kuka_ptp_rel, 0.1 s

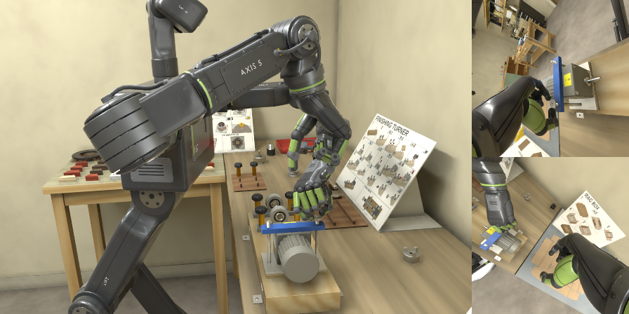R joints 125 68 -97 111 104 -94 27, 386 -301 1169, -33 -10 -94, 90 27 -34, 26, tips 15 18 124, 15 75 126, 7 44 74, -10 40 66, -22 39 60. L joints 92 13 -99 92 119 -46 -78, 402 -129 987, 27 -28 -92, 71 70 0, 9, tips 17 -29 107, 18 -62 108, 7 -44 68, -10 -42 60, -21 -41 54. Torso joints 451. Base. Camera 399 -996 1407, -20 94 -29, 98 19 -5

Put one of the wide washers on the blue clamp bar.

L: PTP_REL {A1 -0.27, A2 -0.05, A3 -0.04, A4 -0.19, A5 -0.12, A6 0.03, A7 -0.19}
L: GRIP(5.3)
